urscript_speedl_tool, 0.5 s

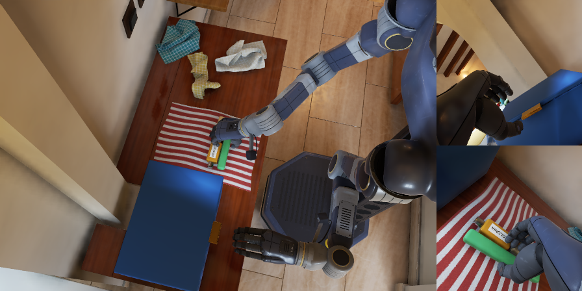R 49 1194 485, 0 100 0, -98 0 21, 37, tips 15 21 124, 21 75 125, 4 72 125, -12 73 122, -28 75 109. L 92 1031 154, -75 64 17, 63 77 -14, 50, tips 15 -14 124, 21 -79 126, 4 -80 125, -12 -80 122, -27 -82 109. Base. Camera 1233, 2 93 37, 100 -2 0

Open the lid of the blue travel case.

speedl(in_tool([-0.045, -0.057, -0.116, 0.00, 0.00, -0.10]), a=5) # right
rq_move(160) # right
set_thumb([0.000, 0.000, 0.000]) # right
set_index([0.000, -0.003, 0.000]) # right
set_middle([0.000, 0.000, 0.000]) # right
set_ring([0.000, 0.000, 0.000]) # right
set_little([0.000, 0.000, 0.000]) # right
speedl(in_tool([0.000, 0.000, 0.000, 0.00, 0.00, 0.00]), a=5) # left
rq_move(122) # left
set_thumb([0.000, 0.000, 0.000]) # left
set_index([0.000, 0.000, 0.000]) # left
set_middle([0.000, 0.000, 0.000]) # left
set_ring([0.000, 0.000, 0.000]) # left
set_little([0.000, 0.000, 0.000]) # left
set_base([0.000, 0.000, 0.000])
